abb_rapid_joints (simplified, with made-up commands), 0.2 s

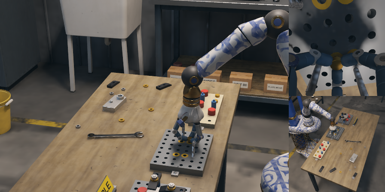R joints -115 -34 -128 111 -33 51 61, 450 -170 31, 2 2 -100, 54 -84 0, 14, tips 0 -16 132, 13 8 131, -12 7 131. Torso joints 453. Base. Camera 597 1322 944, 1 -90 -44, -100 0 -2
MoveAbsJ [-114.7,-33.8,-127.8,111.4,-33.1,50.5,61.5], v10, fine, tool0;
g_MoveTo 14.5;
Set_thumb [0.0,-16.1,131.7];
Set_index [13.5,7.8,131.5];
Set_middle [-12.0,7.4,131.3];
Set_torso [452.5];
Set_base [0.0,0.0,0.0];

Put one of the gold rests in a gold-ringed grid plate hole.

MoveAbsJ [-113.6,-35.4,-126.0,111.6,-35.5,50.8,63.4], v40, fine, tool0;
g_MoveTo 0.4;
Set_thumb [0.0,-9.2,127.3];
Set_index [4.1,1.1,124.8];
Set_middle [-4.1,2.7,125.2];
